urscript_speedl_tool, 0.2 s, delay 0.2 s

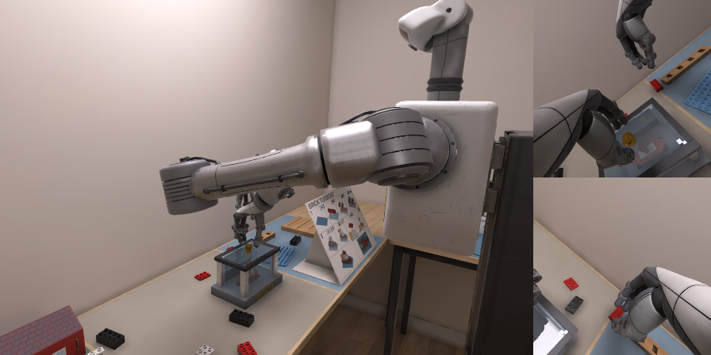R -60 395 1154, 2 99 -11, -91 6 41, 20, tips 16 33 134, 25 68 136, 7 69 135, -11 43 71. L -46 419 982, -1 100 -1, 80 0 -60, 42, tips 14 -22 134, 25 -80 136, 7 -80 136, -11 -43 70. Base. Camera 1387, 0 21 98, 100 -2 0

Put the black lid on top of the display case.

speedl(in_tool([0.000, 0.000, 0.000, 0.00, 0.00, 0.00]), a=5) # right
rq_move(206) # right
set_thumb([0.000, 0.000, 0.000]) # right
set_index([0.000, 0.000, 0.000]) # right
set_middle([0.000, 0.000, 0.000]) # right
set_ring([0.000, 0.000, 0.000]) # right
speedl(in_tool([-0.003, -0.001, -0.181, 0.00, 0.00, 0.00]), a=5) # left
rq_move(150) # left
set_thumb([0.000, 0.000, 0.000]) # left
set_index([0.000, 0.000, 0.000]) # left
set_middle([0.000, 0.000, 0.000]) # left
set_ring([0.000, 0.000, 0.000]) # left
set_base([0.000, 0.000, 0.00])
